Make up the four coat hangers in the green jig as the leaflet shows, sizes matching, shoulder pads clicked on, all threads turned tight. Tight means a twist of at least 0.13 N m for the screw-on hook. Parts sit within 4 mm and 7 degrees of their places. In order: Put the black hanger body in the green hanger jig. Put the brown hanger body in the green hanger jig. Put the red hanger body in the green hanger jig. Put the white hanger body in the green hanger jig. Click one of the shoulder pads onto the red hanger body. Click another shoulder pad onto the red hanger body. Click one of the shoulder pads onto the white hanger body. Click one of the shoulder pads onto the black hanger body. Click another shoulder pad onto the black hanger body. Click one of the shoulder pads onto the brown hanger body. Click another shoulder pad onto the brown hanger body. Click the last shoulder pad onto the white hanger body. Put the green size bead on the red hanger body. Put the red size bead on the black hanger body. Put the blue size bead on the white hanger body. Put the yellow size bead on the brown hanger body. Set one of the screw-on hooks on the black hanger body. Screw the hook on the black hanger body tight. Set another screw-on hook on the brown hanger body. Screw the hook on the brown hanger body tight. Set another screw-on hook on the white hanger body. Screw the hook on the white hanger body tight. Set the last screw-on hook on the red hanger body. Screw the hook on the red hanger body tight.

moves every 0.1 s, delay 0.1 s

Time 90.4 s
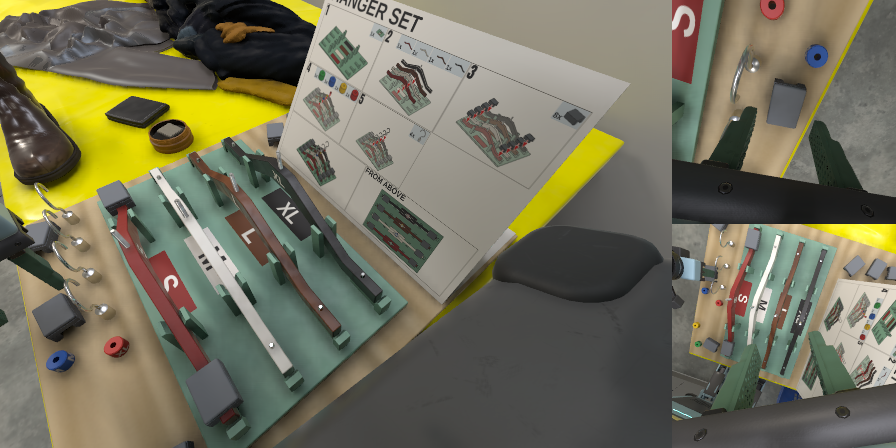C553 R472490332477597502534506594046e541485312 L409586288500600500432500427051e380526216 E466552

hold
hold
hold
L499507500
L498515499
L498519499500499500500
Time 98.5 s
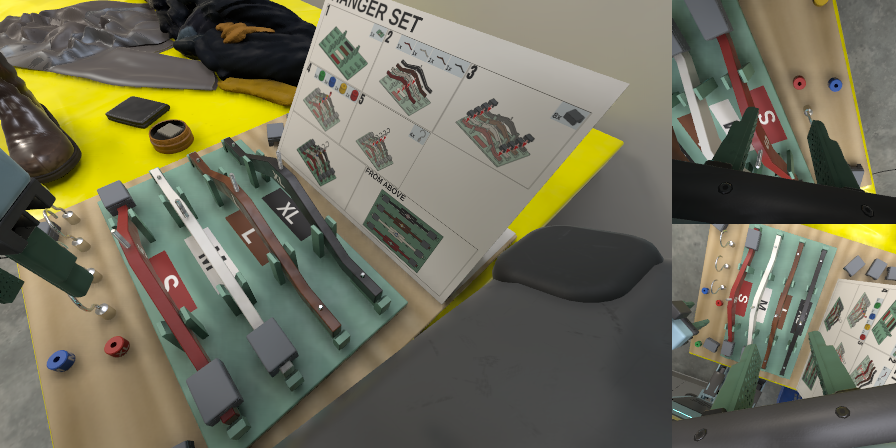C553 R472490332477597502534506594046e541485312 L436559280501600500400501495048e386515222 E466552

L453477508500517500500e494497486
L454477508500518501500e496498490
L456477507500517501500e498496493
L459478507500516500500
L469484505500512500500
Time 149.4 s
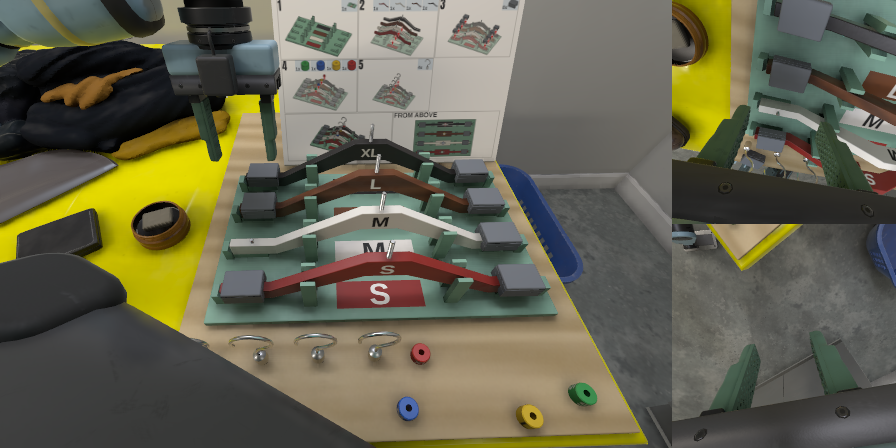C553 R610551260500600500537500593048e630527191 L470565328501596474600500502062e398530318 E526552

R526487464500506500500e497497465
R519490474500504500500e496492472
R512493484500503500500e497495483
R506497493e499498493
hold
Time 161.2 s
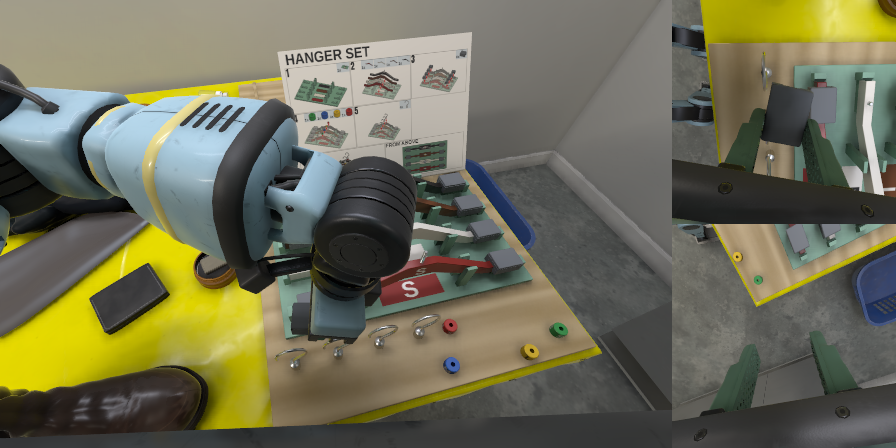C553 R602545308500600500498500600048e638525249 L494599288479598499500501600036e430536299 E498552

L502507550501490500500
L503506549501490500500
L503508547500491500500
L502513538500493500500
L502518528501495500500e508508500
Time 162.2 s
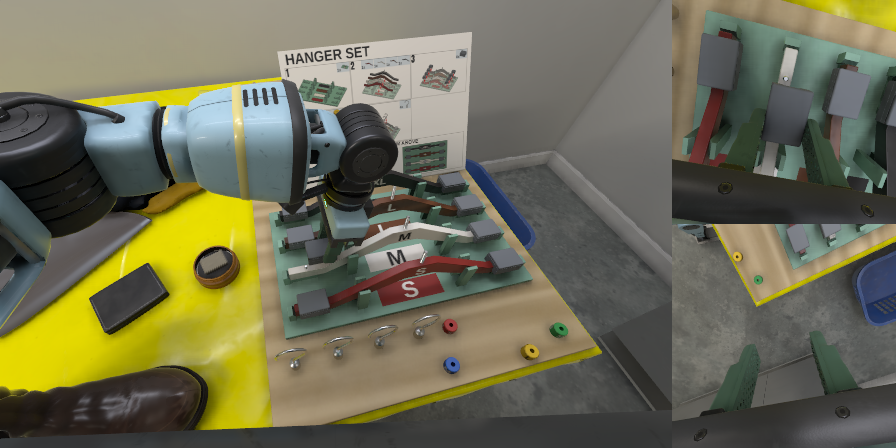C553 R602545308500600500498500600048e638525249 L496610320479598495478500598036e435543299 E498552

hold
L494504497
L488509495
L484513493
L484514493
L490514496
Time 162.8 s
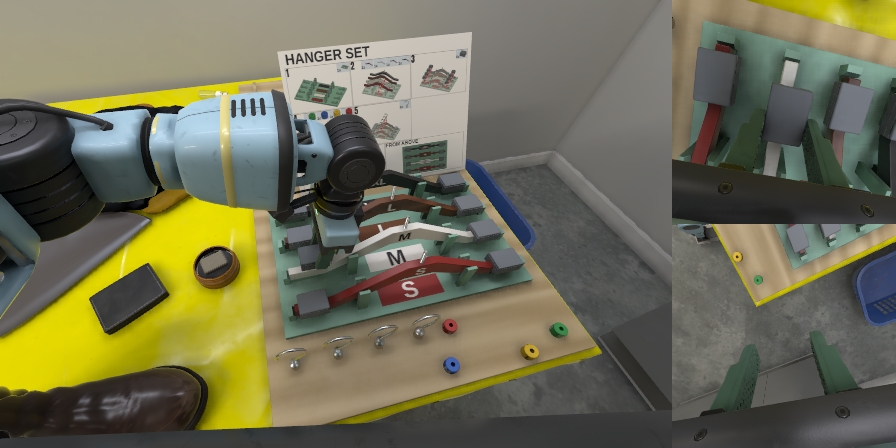C553 R602545308500600500498500600048e638525249 L491614318479598495478500598036e429546299 E498552

L496513499
L499512500
L500511500
L500510500
L500511500500500499500
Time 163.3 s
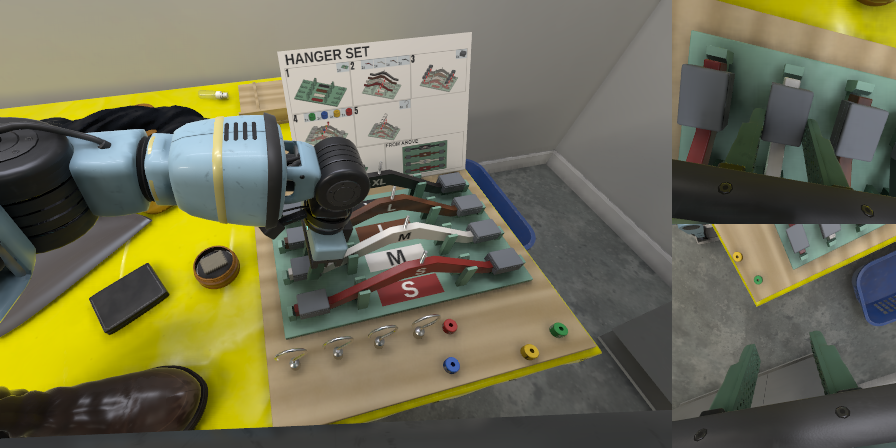C553 R602545308500600500498500600048e638525250 L489619318479598495478500598036e428549299 E498552

L500511500
hold
hold
R500507500500503500489 L500506500
R499516498500507500500 L500502500500500499513
R497530495500514500500 L500501500
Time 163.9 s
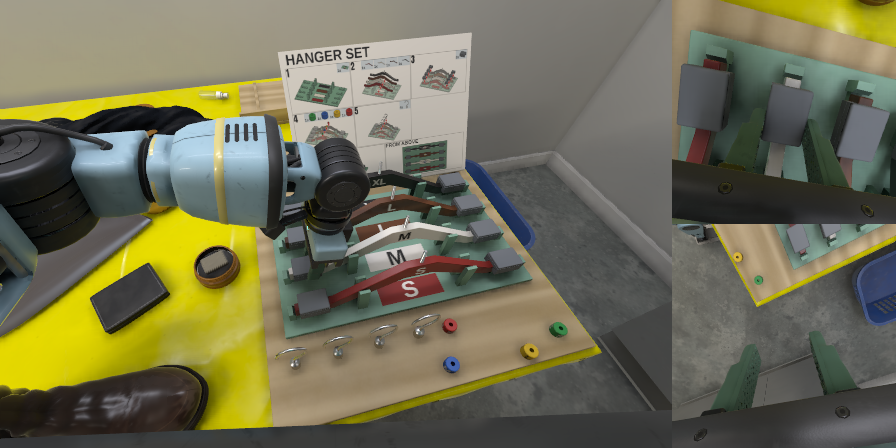C553 R602547307500600500501500600037e639527248 L489619318479598495478500598036e428549299 E498552

R495541491500519500500 L500500500
R495548488500523500500 L500494499
R495552488500525500500 L500486500e499489501
R494554488500525500500 L495477500
R494554488500525500500 L488470501
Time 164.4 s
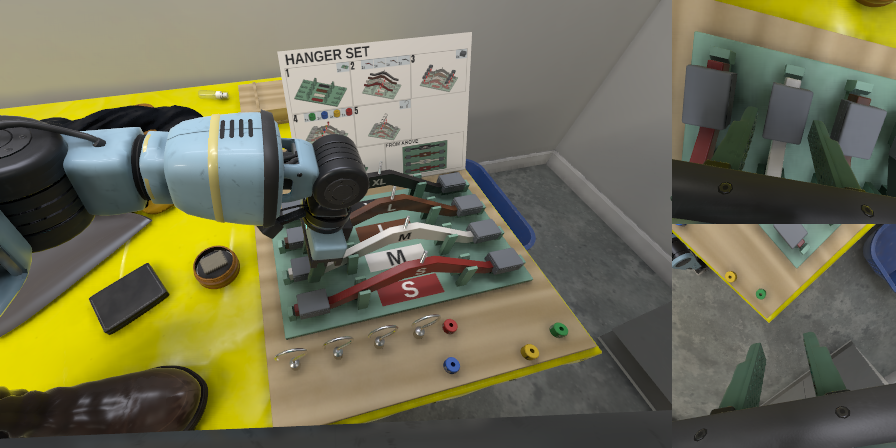C553 R599571302500600500539500592037e643535240 L489616317480598496478500598049e426545299 E498552

R494553487500525499500 L479466501
R494553487500525499500 L472466501
R494553488500525500500 L468467501
R495552488501524500500 L467468501e472479491
R495551488501524500500 L466468501499500501500
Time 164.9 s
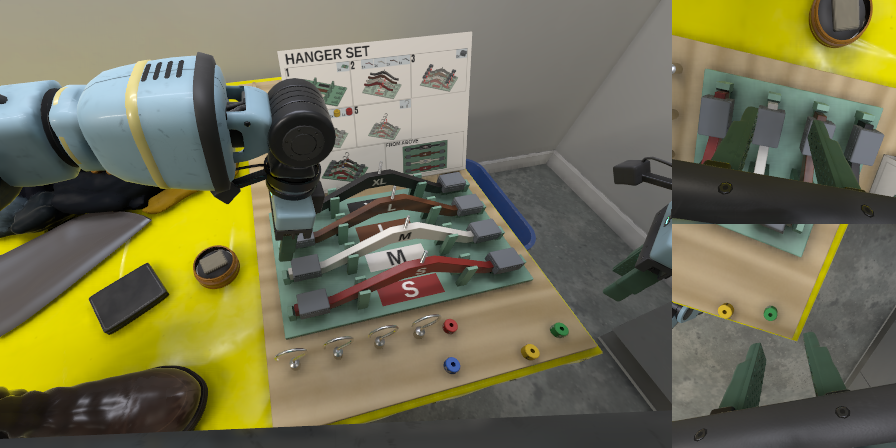C553 R596597297500600499573500568037e644540236 L477599318480598496478500598049e415537297 E498552

R495546489500522500500 L466468501
R496534492500516500500 L468470501
R498521496500510500500 L471473501
R499509498 L479481501
L488489501
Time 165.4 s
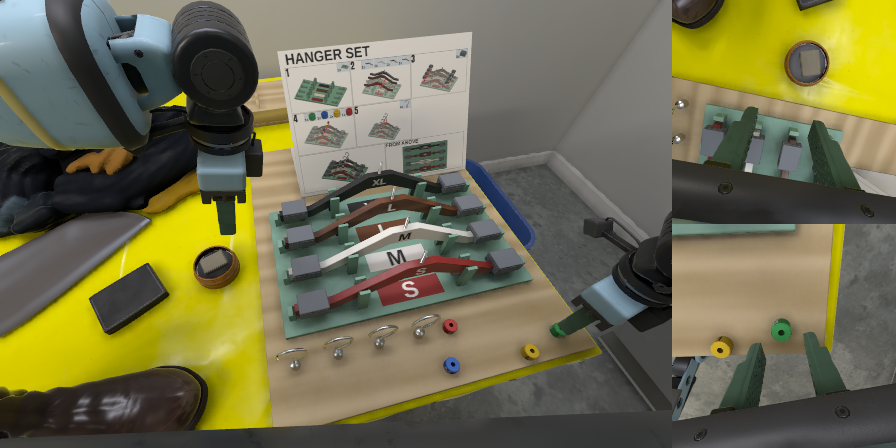C553 R594618292500600499592501540037e644544236 L460583319480598495478500598049e400528290 E498552

L495495500
hold
hold
hold
R499506501e500497505
R499512501
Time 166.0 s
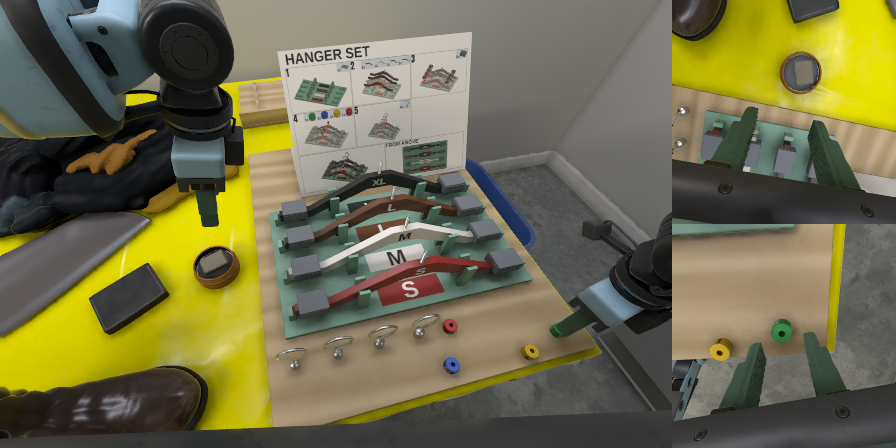C553 R593619292500600500592501539037e644543237 L457580319479598495478500598049e398527289 E498552

R499515502501500499500
R499517500
R499514500
R500510500
R500505500
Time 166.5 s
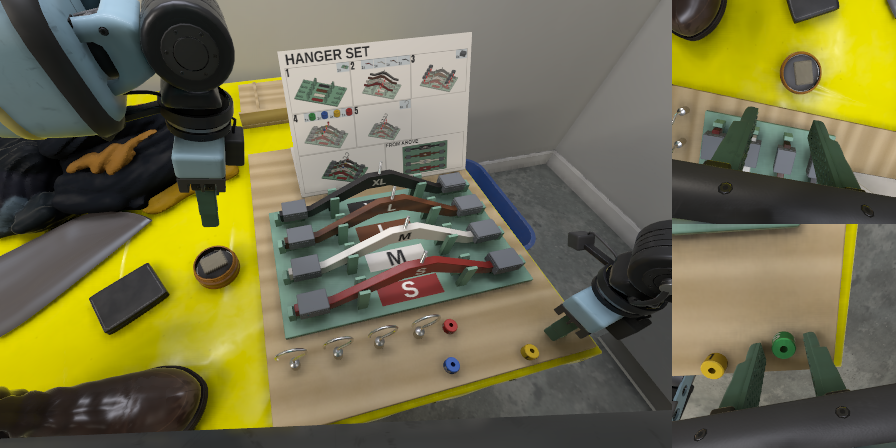C553 R593626292500600500592500539037e643544240 L457580319479598495478500598049e398527289 E498552

R500502500
hold
R500500500500500500463
hold
hold
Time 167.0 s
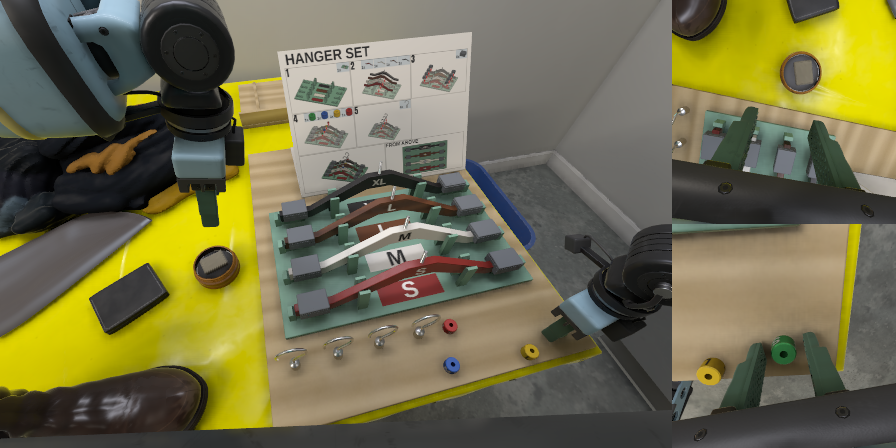C553 R593628292500600500592500539022e643545241 L457580319479598495478500598049e398527289 E498552

hold
hold
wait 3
R500494500
R498487501
R491478503500497500500
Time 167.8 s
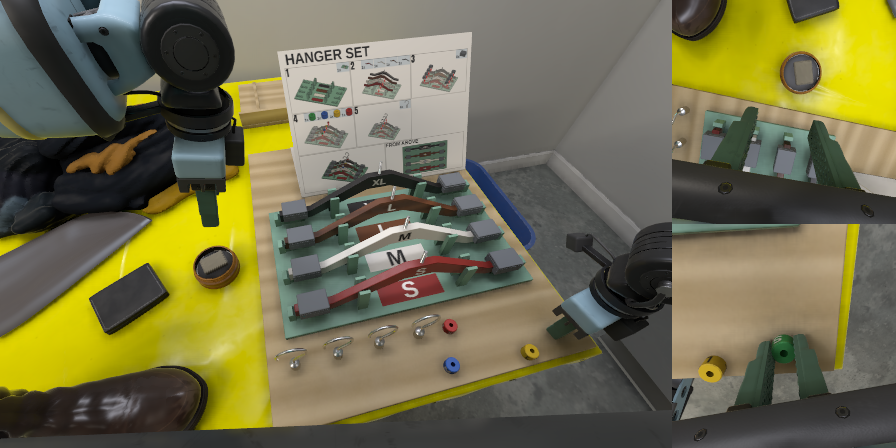C553 R593626292500600500592500539020e643544240 L457580319479598495478500598049e398527289 E498552

R483472506500493500500
R471472509499489500500
R463473512499486500500
R459474513500485501500e485487538
R458474513500484501500e482485539
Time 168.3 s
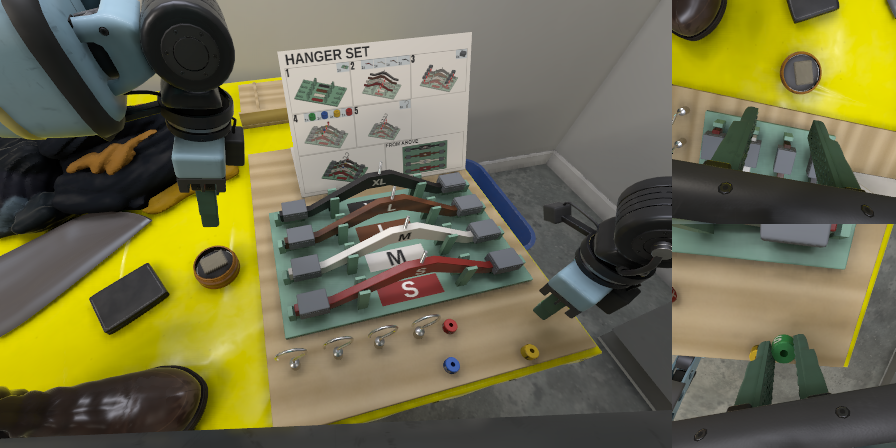C553 R579612297500600500584500555020e640542249 L457580319479598495478500598049e398527289 E498552

R458475513500484500500 L500500500
R457475513500484500500
R457475514500484501500
R458475513500484501500
R458475513500484501500
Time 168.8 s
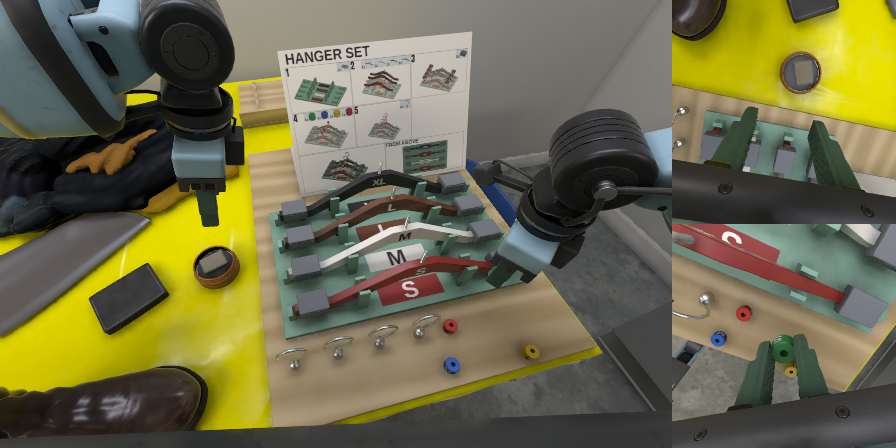C553 R555597304500600500561500579020e625533274 L457580319479598495478500598049e398527289 E498552

R458475513500484500500e467483531
R461478512500485500500e467484526
R467483510500487500500e473488520
R478491507500491501500
R487497504500495501500
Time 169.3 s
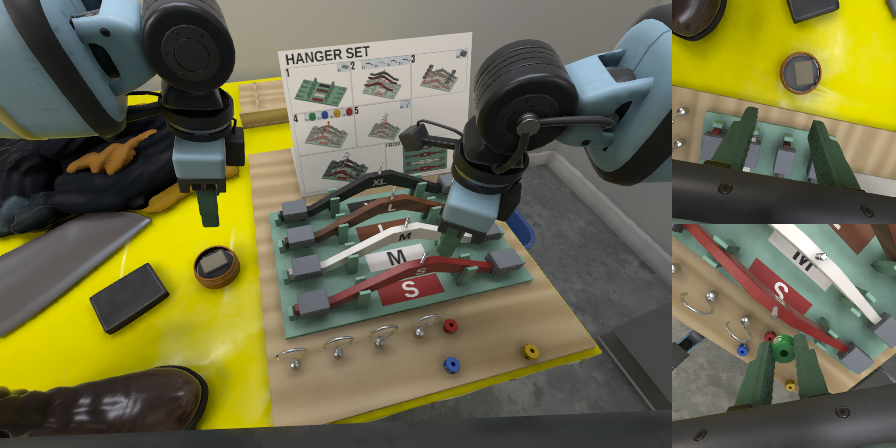C553 R537587310501600500540500591020e611527285 L457580319479598495478500598049e398528289 E498552

R495501501
hold
hold
hold
R497506501
R494512501
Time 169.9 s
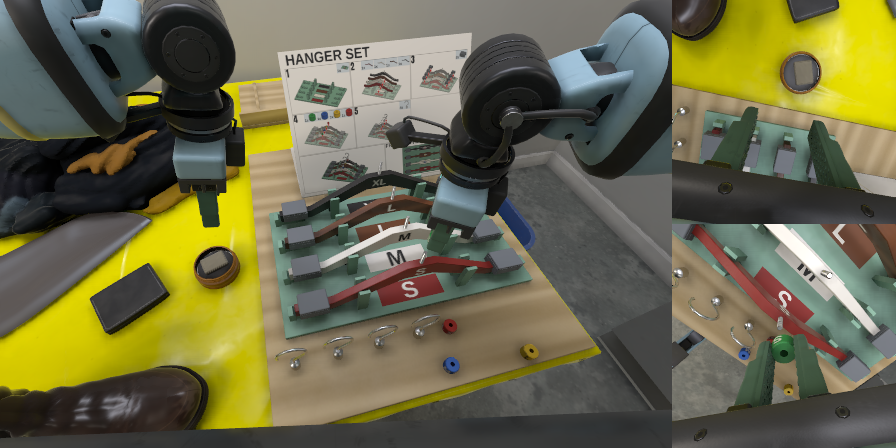C553 R535587310500600500538500593020e608527288 L457581319479598495478500598049e398527289 E498552

R495514501
R497512500
R499510500
R500507500
R500504500
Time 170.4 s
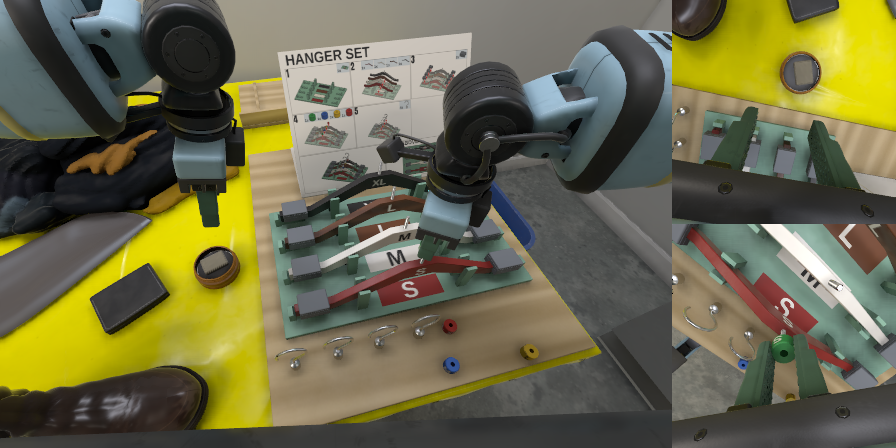C553 R533593311500600500538500592020e606530289 L457581319479598495478500598049e398527289 E498552

hold
hold
R500504500500500500500
hold
R500504499
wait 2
R499503500
R500503501
hold
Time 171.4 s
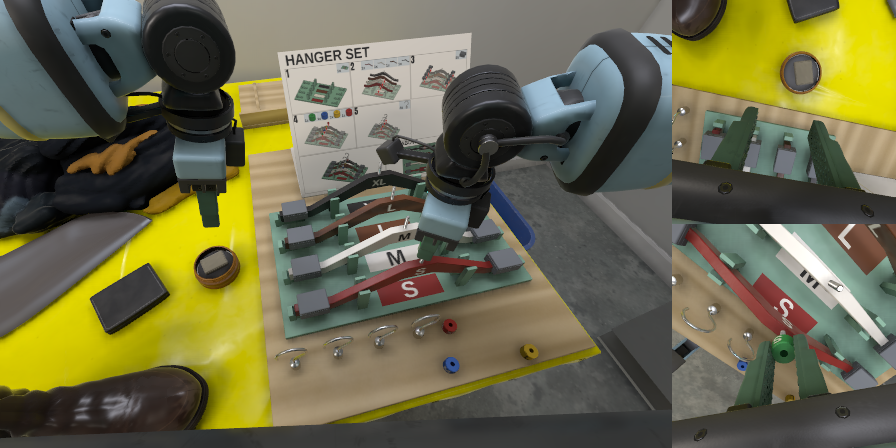C553 R533593311500600500538500592020e606530290 L457581319479598495478500598049e398528289 E498552

R501503500
R502503500
R503503499
R502503498
hold
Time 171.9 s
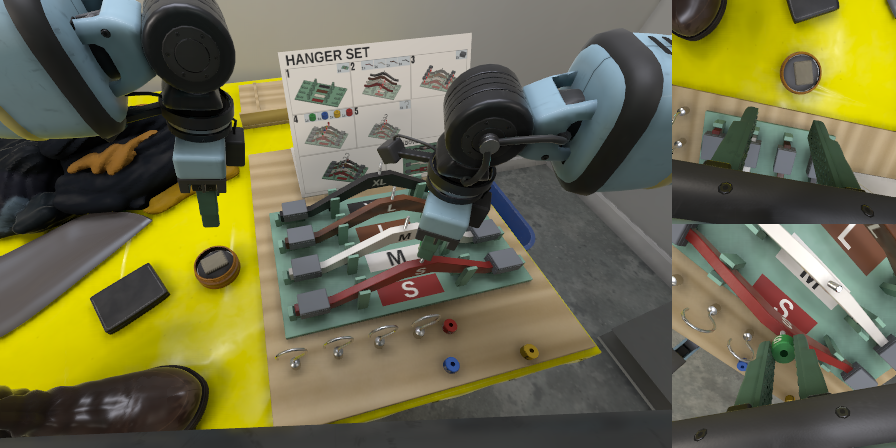C553 R533593311500600500538500592020e607530289 L457581319479598495478500598049e398527289 E498552

R501504499
R500504499
R499503498
hold
R498504500
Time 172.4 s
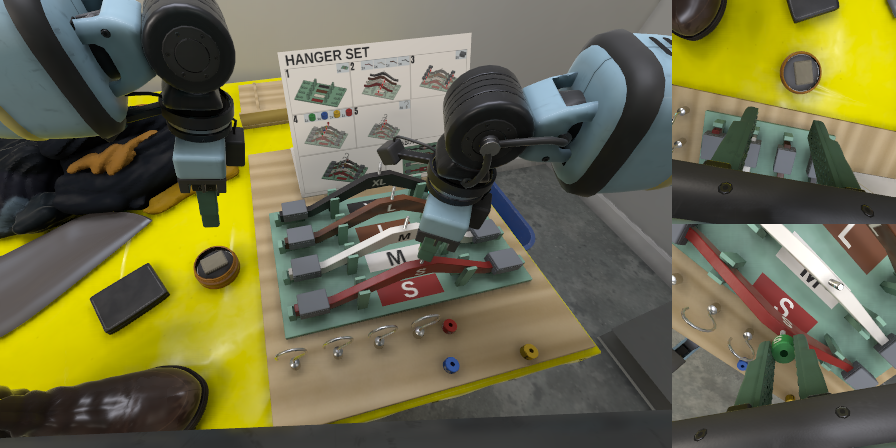C553 R533594310500600500538500592020e607531289 L457581319479598495478500598049e398527289 E498552

R499501500
R500501499
R500502499
R500503500
R500503500
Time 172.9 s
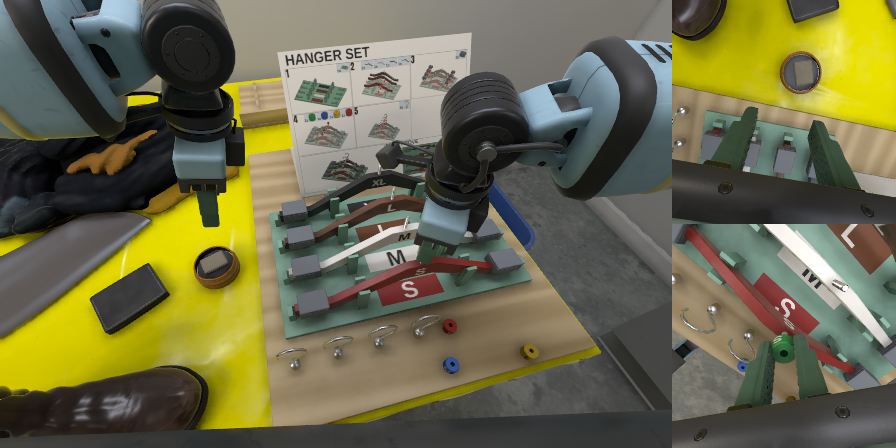C553 R533595310500600500538500592020e606531289 L457581319479598495478500598049e398527289 E498552

R500504500
R500504500
R500503500
R500503500
R500504500
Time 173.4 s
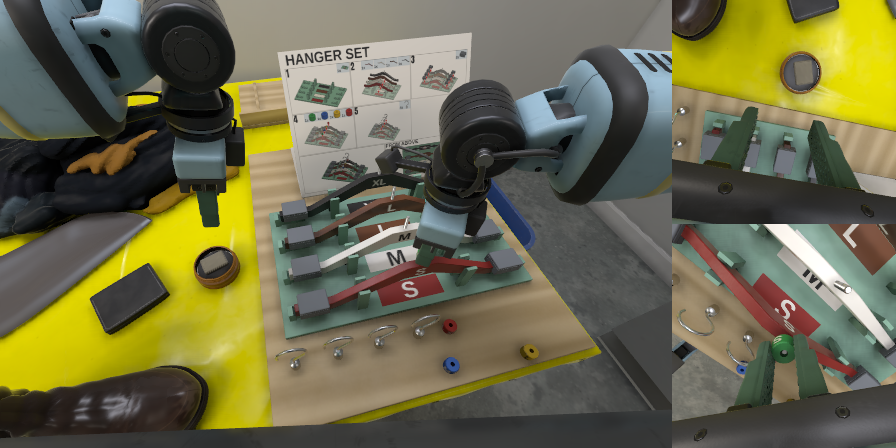C553 R533596310500600500538500592020e606532290 L457581319479598495478500598049e398527289 E498552

R500504500501500500500
R500503500
R500503500500500501500
R500504500
R500504500
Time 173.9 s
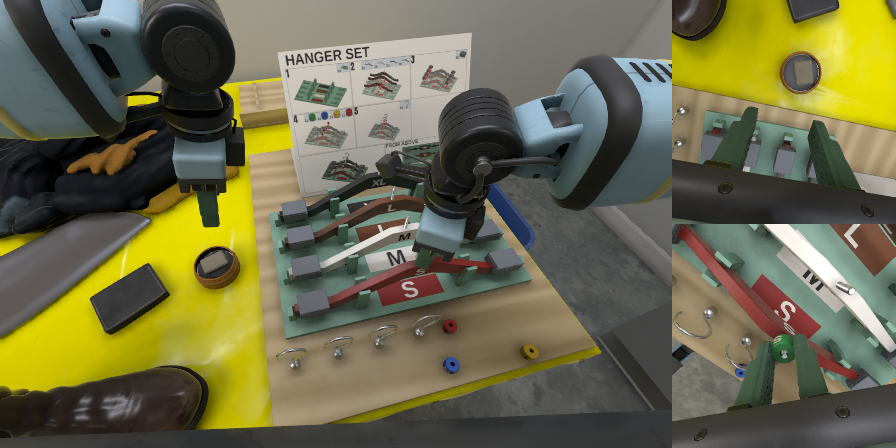C553 R533598310499600501538500592020e607533290 L457581319479598495478500598049e398527289 E498552

R500504500
R499503500
R499503500
R500503500
R500504500
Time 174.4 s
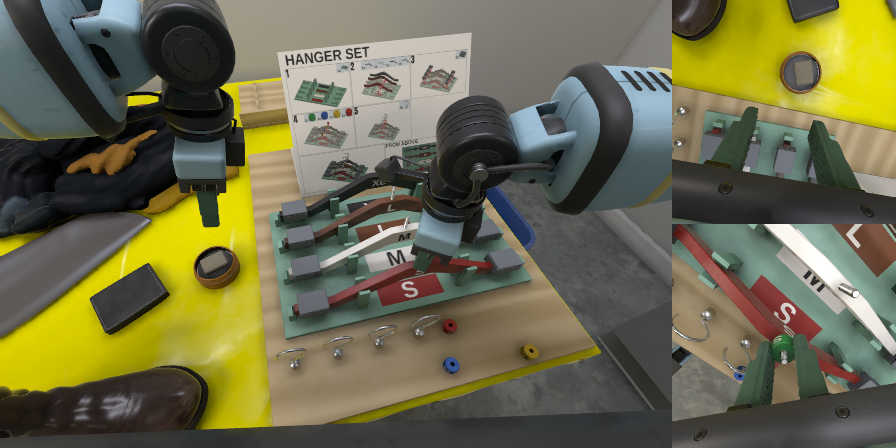C553 R532600310499600501538500592020e606534290 L457581319479598495478500598049e398527289 E498552

R500504500
R500504500501500501500
R500505500
R500505500500500500500
R500504500
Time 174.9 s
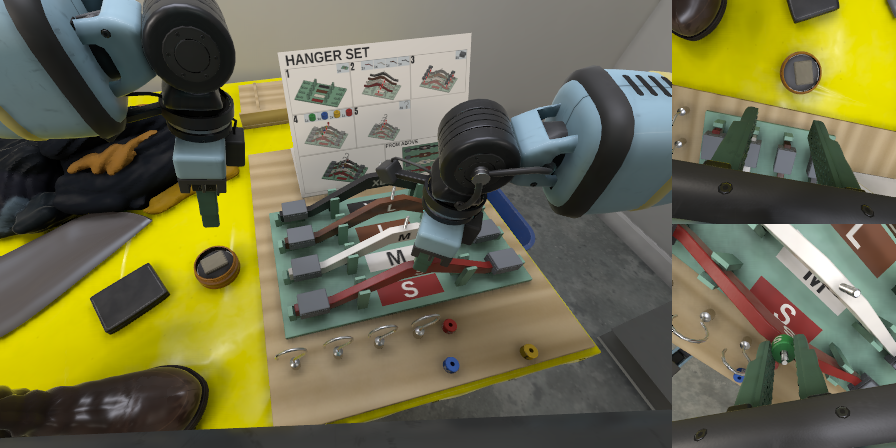C553 R533601311498600502538499592020e607535290 L457581319479598495478500598049e398528289 E498552

hold
hold
R500503500
R500500500
hold
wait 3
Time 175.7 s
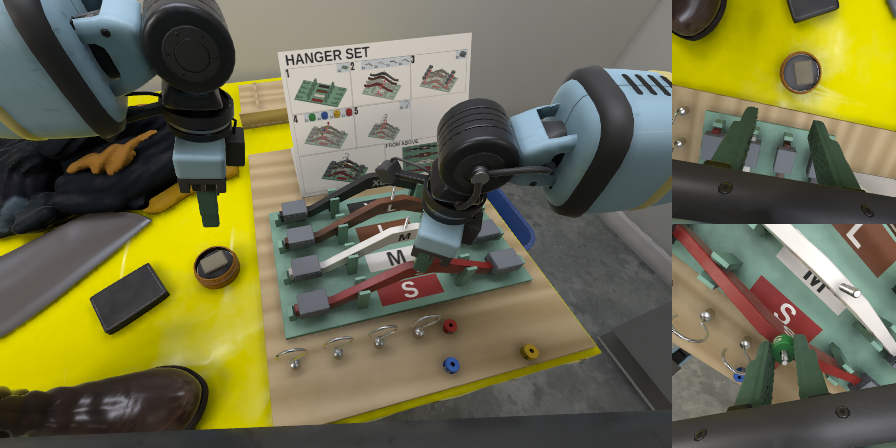C553 R533601310499600501538499592020e607535290 L457581319479598495478500598049e398527289 E498552

hold
R500499501500500500514
hold
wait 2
R500499500
R500493500
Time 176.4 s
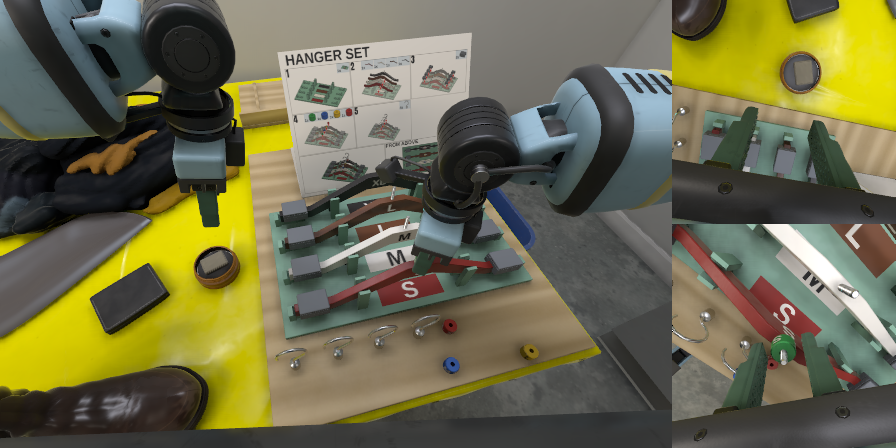C553 R533600311499600501538499592034e607535290 L457581319479598495478500598049e398527289 E498552

R501486499500500500503
R504479495500498502500
R509478490501495504500
R518488480502491508500
R525501472502488512500
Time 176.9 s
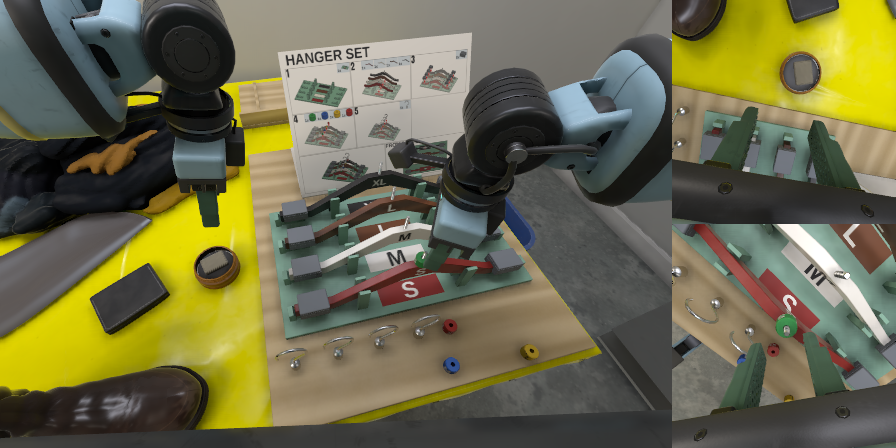C553 R535592307495600503533499594037e611532286 L457581319480598495478500598049e398527289 E498552

R527512470502487513500
R524520473503487511500
R516530481502491507500e525515469
R509538489501495504500
R504542496
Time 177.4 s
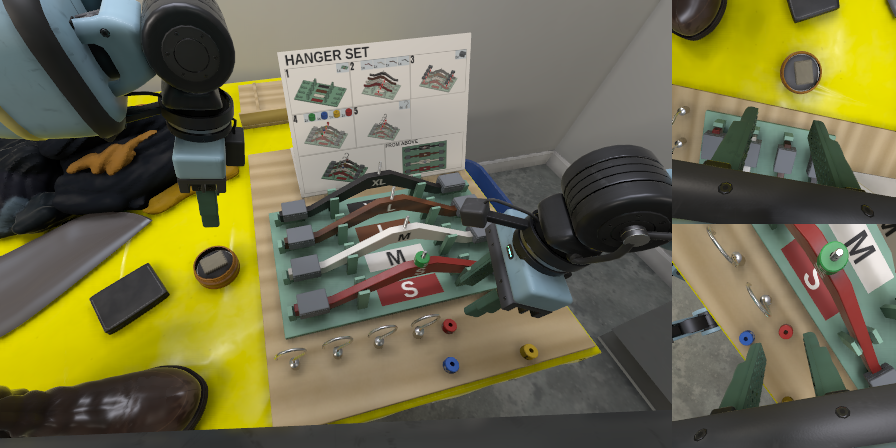C553 R547602294476597504513499599037e631539266 L457580319479598495478500598049e398527289 E498552

R502541499
R500532500
R500521500
R500510500
hold
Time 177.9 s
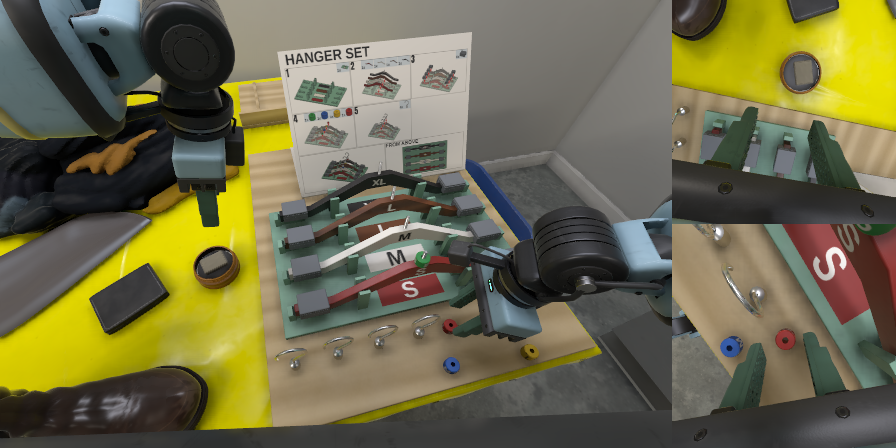C553 R547619294475597504513500599037e632547265 L457580319479598495478500598049e398527289 E498552

hold
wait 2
R500505500
R500511500
R500516500499500500500
R500517500e496504504
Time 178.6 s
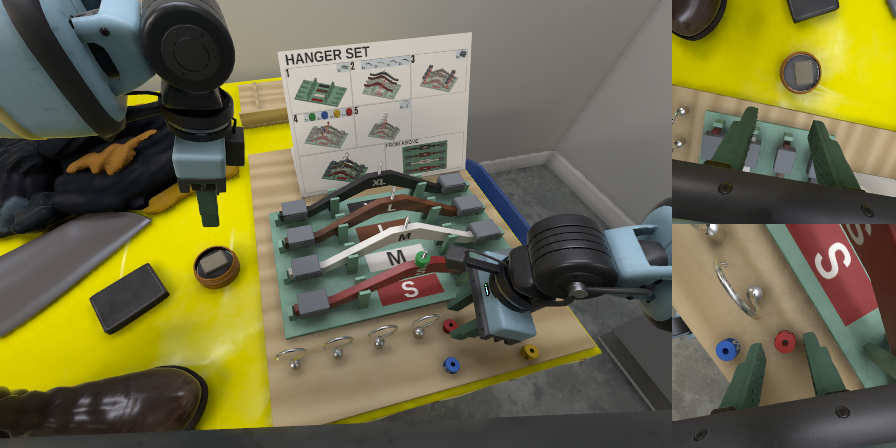C553 R547622294475597503513500599037e631549266 L457580319479598495478500598049e398527289 E498552

R500515500
R500510500
R500506499
hold
R500500500
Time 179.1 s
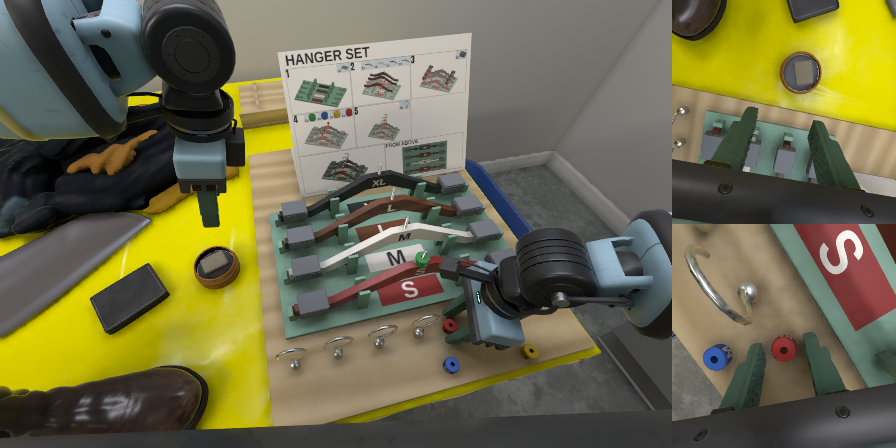C553 R547628294475597503513500599037e630551267 L457581319479598495478500598049e398527289 E498552

R500499500500500500463
hold
R500500500
hold
hold
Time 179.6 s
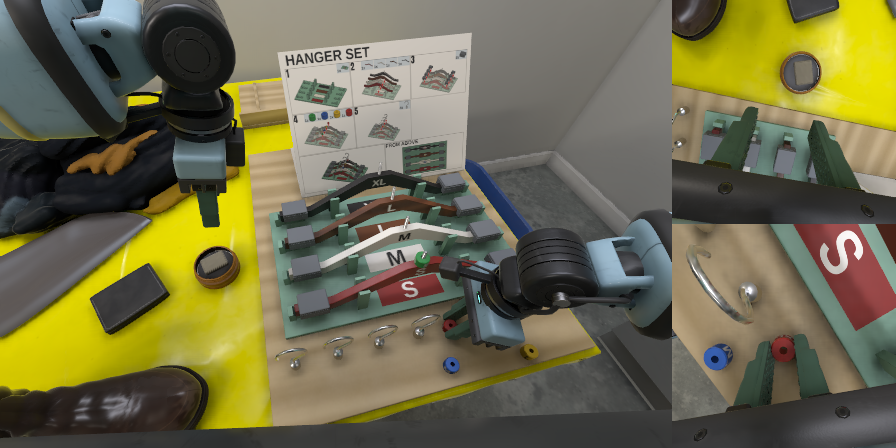C553 R547628294474597503513500599020e630551267 L457581319479598495478500598049e398528289 E498552

hold
R500493501500501500500
R500483501500503500500
R500468501500506500500
R499457501500508500500
R499450501500509500500
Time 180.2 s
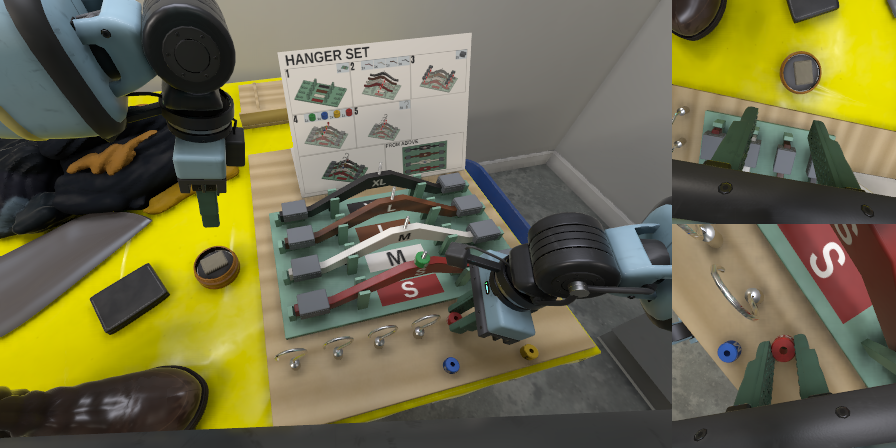C553 R547615294475597505521500598020e632547265 L457581319479598495478500598049e398527289 E498552

R499448502500510500500e503476497
R499450504500511500500
R497455509500513500500
R491467521500517500500
R486479533500522500500
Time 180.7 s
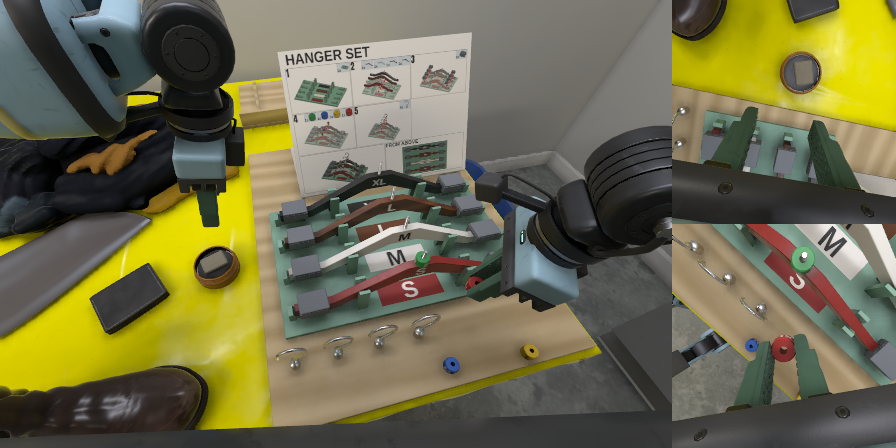C553 R545591299477597511543500590020e631536267 L457580319479598495478500598049e398527289 E498552

R481489543500526500500
R479495549500529500500e469492534
R479498551500530500500e466490533
R480497551501530499500
R480497550501530499500
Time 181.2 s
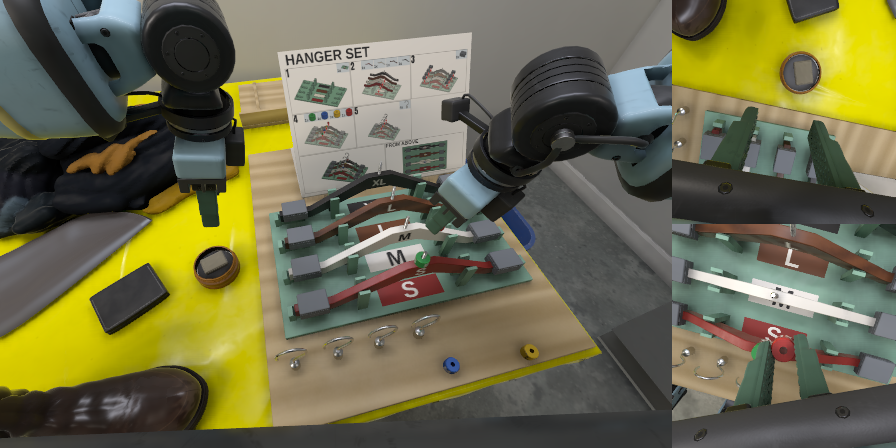C553 R536587321484597520579501561020e618532280 L457580319479598495478500598049e398527289 E498552

R479498550501530500500
R479498550501530500500
R480498550501529499500
R482499547501527499500e455497519
R484502541501524500500e458498515
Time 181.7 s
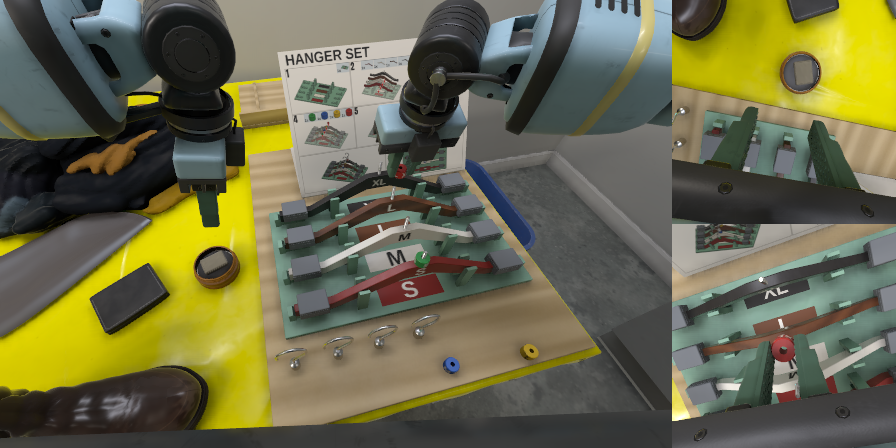C553 R525585348498597525599500510020e596531295 L457581319479598495478500598049e398527289 E498552

R489503529501517500500
R494504516501510500500
R498504507
R500502502501501500500
hold
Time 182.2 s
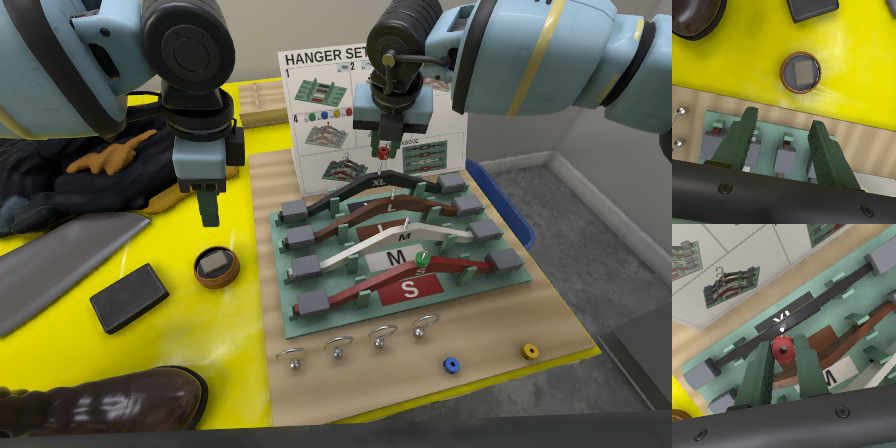C553 R520586359503597526599500488020e582531300 L457580319479598495478500598049e398527289 E498552

hold
R500504505
R500508509
R500510508
R500509505500500499500
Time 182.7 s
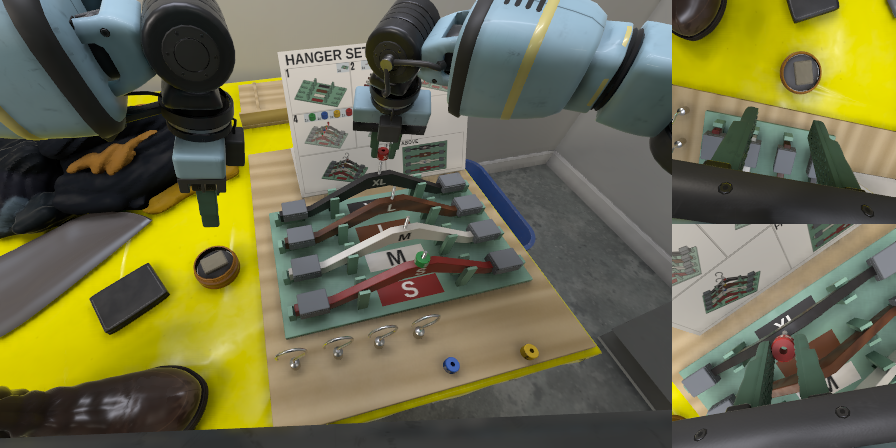C553 R521589361503597526599500488020e581532300 L457580319479598495478500598049e398527289 E498552

R500508502
R500508501500500500500
R501507500
R501506500
R500504500
